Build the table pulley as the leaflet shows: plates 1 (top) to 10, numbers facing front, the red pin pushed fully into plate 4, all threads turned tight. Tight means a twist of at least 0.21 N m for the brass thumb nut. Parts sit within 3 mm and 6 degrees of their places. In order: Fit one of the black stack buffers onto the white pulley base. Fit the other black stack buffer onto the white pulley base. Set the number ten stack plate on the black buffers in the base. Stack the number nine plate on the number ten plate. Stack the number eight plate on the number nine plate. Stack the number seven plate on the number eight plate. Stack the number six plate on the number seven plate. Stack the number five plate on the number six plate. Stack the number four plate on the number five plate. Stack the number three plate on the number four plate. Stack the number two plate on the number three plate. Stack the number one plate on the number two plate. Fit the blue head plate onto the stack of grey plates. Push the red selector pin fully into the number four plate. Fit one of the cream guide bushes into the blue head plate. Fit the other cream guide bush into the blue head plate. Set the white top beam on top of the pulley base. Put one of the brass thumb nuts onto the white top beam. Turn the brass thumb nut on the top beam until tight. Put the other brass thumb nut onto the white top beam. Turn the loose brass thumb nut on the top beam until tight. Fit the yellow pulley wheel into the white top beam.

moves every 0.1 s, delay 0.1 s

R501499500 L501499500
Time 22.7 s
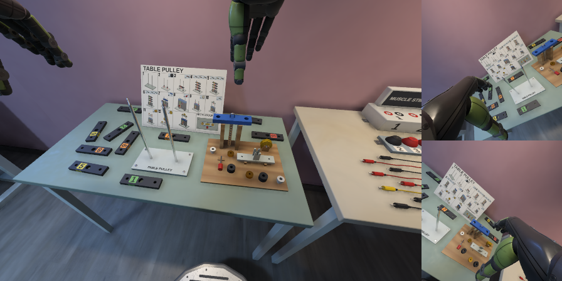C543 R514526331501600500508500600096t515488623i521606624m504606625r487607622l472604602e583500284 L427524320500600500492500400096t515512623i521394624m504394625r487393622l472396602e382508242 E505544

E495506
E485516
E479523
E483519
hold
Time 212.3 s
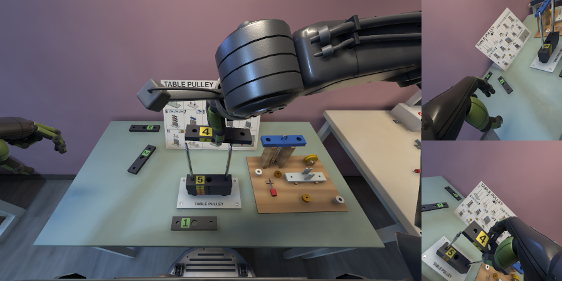C548 R505564315502600506486494599034t516520624i524571625m507568625r490543556l478542551e584518303 L402576305500600499457500410053t515487624i524419625m507419625r490460566l479461559e370555218 E500549

hold
R499498499500499499500t501528492
R493500497501499497500
R488503496501499496500
R486506495501499495500
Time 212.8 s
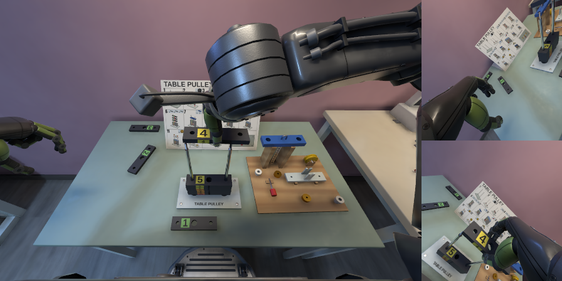C548 R502566314505600507485494599034t515520624i524571625m507568625r490543556l478542551e579517304 L402576305500600499457500410053t515487624i524419625m507419625r490460566l479461559e369555218 E500549

R489510496501500496500
R496513498501500498500
R501514499
R502512499
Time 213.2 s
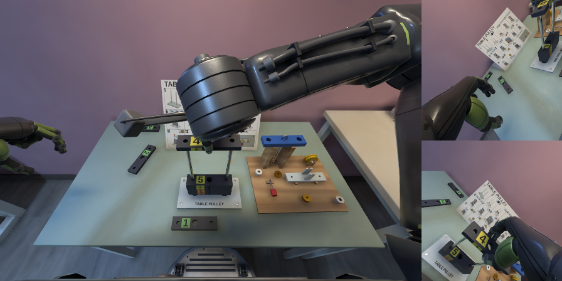C548 R499572313509599508484493598034t515520624i524571625m507568625r490543556l478542551e573518306 L403576305500600499457500410053t515487624i524419625m507419625r490460566l479461559e370555219 E500549

R501507499
R501502499
hold
hold
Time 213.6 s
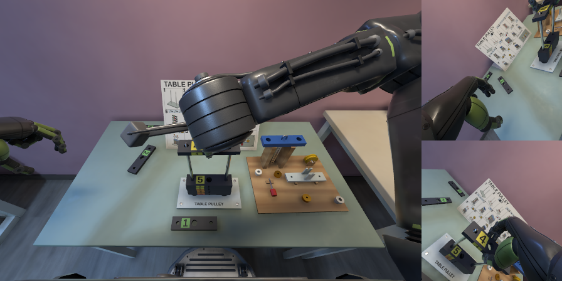C548 R499574313509599508484493598034t515520624i524571625m507568625r490543556l478542551e573519307 L402576305500600499457500410053t515487624i524419625m507419625r490460566l479461559e370555218 E500549

hold
R500498500500501500500
R500499501500502500500
R500500501
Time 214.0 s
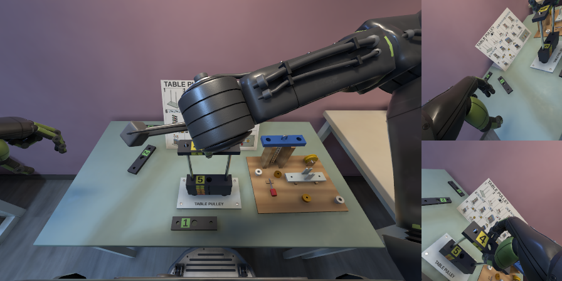C548 R499574313509599508485493599034t515520624i524571625m507568625r490543556l478542551e572519307 L402576305500600499457500410053t515487624i524419625m507419625r490460566l479461559e370555218 E500549

R501501500
R501501499
R501501499
R501500499
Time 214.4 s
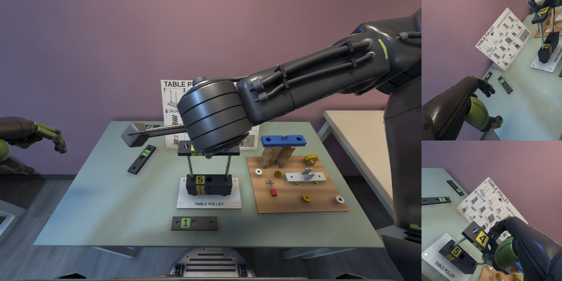C548 R499575313509599508486493599034t515520624i524571625m507568625r490543556l478542551e572520307 L402576305500600499457500410053t515487624i524419625m507419625r490460566l479461559e370555218 E500549

hold
hold
R501504499
R501513499
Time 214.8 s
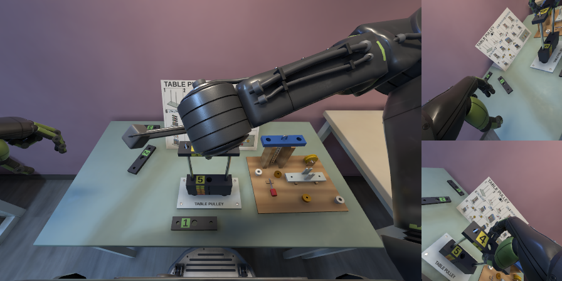C548 R499577313509599508486493599034t515520624i524571625m507568625r490543556l478542551e572521308 L402576305500600499457500410053t515487624i524419625m507419625r490460566l479461559e370555219 E500549

R501526499e494511506
R500535500e492517508
R501542500e490522509
R501544500e489525509
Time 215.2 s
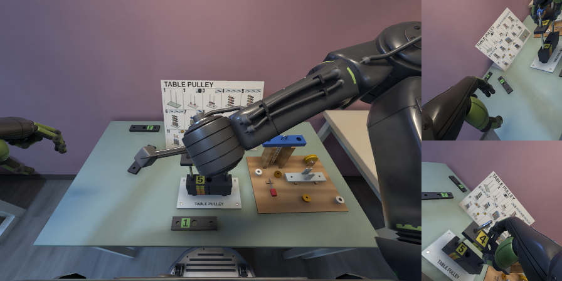C548 R499592313510599508486493599034t515520624i524571625m507568625r490543556l478542551e569528311 L402576305500600499457500410053t515487624i524419625m507419625r490460566l479461559e370555218 E500549

R501543500e489526508
R501541500e491525507
R501535499e491522505
R501526499e492518503
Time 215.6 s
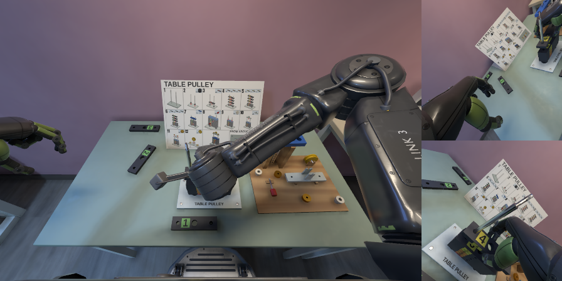C548 R499609313510599508486493599034t515520624i524570625m507568625r490543556l478542551e566537314 L402576305500600499457500410053t515487624i524419625m507419625r490460566l479461559e370555218 E500549

R501515499e496512502
R501506500e496505500
R501501500e498500500
hold
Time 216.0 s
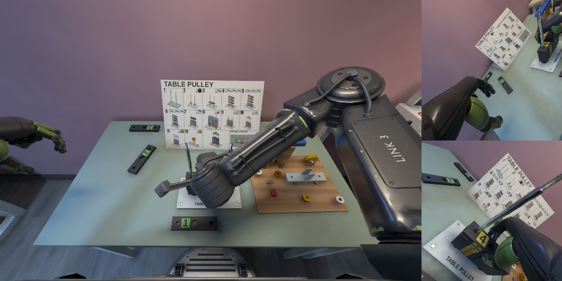C548 R499615313509599509486493599034t515520624i524570625m507568625r490543556l478542551e564542315 L403576305500600499457500410053t515487624i524419625m507419625r490460566l479461559e370555219 E500549

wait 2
R501501499t501515497i499493498m499492497
Rt499500500i500499500m500499500
Rt500498500i500502500m500502500
Rt500496500i500504500m500504500
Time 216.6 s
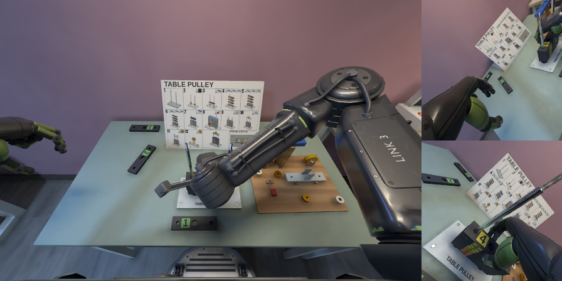C548 R499615313509599508486493599036t515519624i524571625m506569625r490543556l478542551e564542315 L403576305500600500457500410053t515487624i524419625m507419625r490460566l479461559e370555219 E500549

R501500500t501492500i500510500m500512500r500499502l500499501
Ri500509500m500511500r500497503l500499504
R501499500t500497500i500505500m500507500r500498506l500499503
Rr500499504l501499505
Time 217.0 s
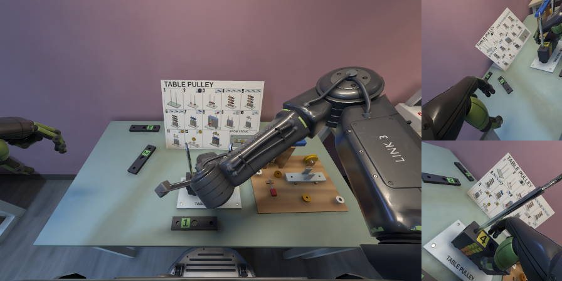C548 R499615313509599508486493599054t515511624i524581625m507581625r490540559l478540554e564542315 L402576305500600499457500410053t515487624i524419625m507419625r490460566l479461559e370555219 E500549

Rt500502500r500500503l500500503
Rr500500502l500500503
Rr500500502l500500502
Rr500500502
Rr500500502
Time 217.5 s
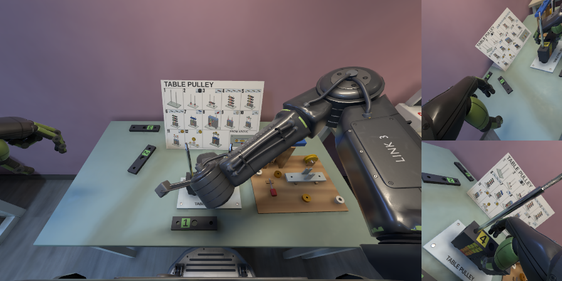C548 R499615313509599508486493599052t515513624i524581625m507581625r490540564l478540558e564542315 L402576305500600500457500410053t515487624i524419625m507419625r490460566l479461559e370555219 E500549

R501495498500501501500r500500502l501500501 L501500505t500501500m499499500
R500487496500500502500 L502503513500498500500
R499476490500500503500l500499501 L502507528500495500500
R499464479500500504500l500499501e499480497 L503512546501492500500
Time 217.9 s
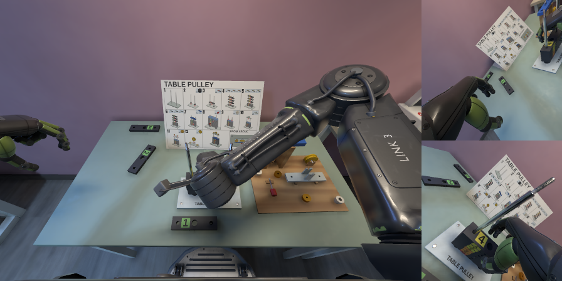C548 R498610311507599508486493599052t515513624i524581625m507581625r490540566l479540559e565540315 L403577311500600500460500408054t515488624i524419625m506419625r490460566l479461559e369554224 E500549

R500456472499499503500e497474495 L504516559501490500500
R502451473e497467492 L504517564501490500500
R507448483499498500500e510455485 L504518564501489500500
R513444498499497501500e530456479 L505520563501488501500
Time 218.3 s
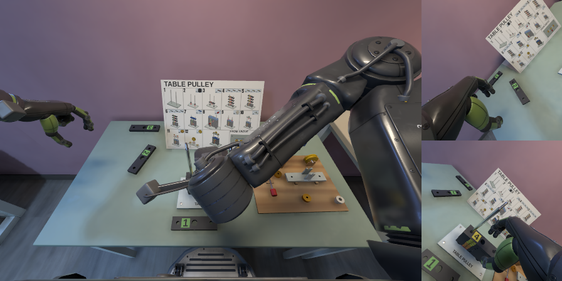C548 R499589301504600508485493599052t515513624i524580625m507581625r490540566l479539560e566525310 L404585338501600500474500403054t515488624i524419625m506419625r490460566l479461559e368550246 E500549

R520444510499496501500 L507523562501488501500
R527448519498494501500 L509529560501488501500
R536458523498494500500 L509535556501488500500
R546468524499495500500 L510539553501488500500e521507547
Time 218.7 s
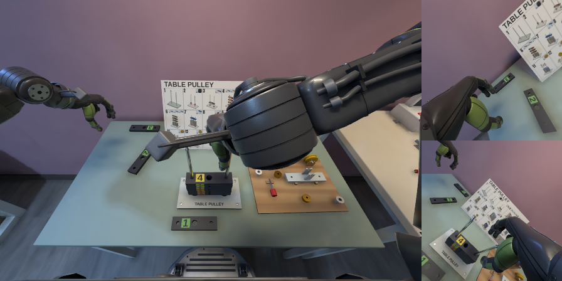C548 R510568308502600506478495597052t515513624i524580625m507581625r490540566l479539560e590519300 L407598364501600499492500400054t515488624i524419625m506418625r490460566l479461559e374552270 E500549

R554477522 L511541551502488501500
R559483520499498501500 L512541551502488501500
R561488515 L511542550501489500500
R562493510500498500500 L511541550501489501500
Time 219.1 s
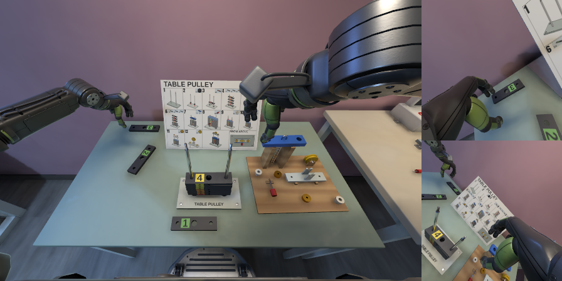C549 R531561316501600504474496597052t515513624i524580625m507581625r490540566l479539560e610526288 L410614383501600500507500400054t515488624i524419625m506418625r490460566l479461559e384555285 E500549

R562499502499497500500 L509540542502490501500
R562506494499496500500 L507537528502493501500
R561510488500496499500 L503529515501496500500
R561513485499496499500 L501519506501498500500e515508507
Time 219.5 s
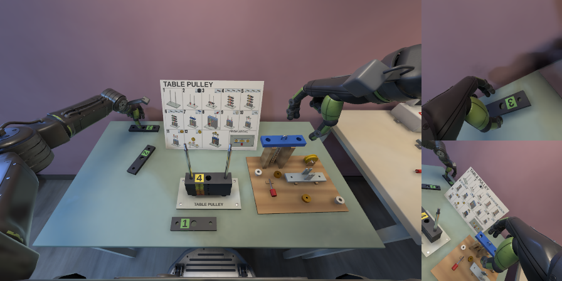C549 R557562316500600503470497595052t515513624i524580625m507581625r490540566l479539560e629539264 L414631398500600500518500402054t515488624i524419625m506418625r490460566l479461559e401565300 E500549

R560515483499495500500 L499509501
R559517482499495500500 L499502500
R558518482499495500500 L499500499
R555519482498496499500e494517450
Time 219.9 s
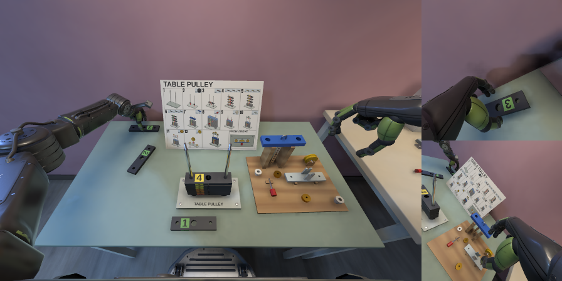C548 R586570309499600501462498593052t515513624i524580625m507581625r490540566l479539560e635552228 L414635400500600501520501402054t515488624i524419625m506418625r490460566l479461559e405567303 E500549

R545516485499497499500
R530510489499497500500
R516505493
R505501497
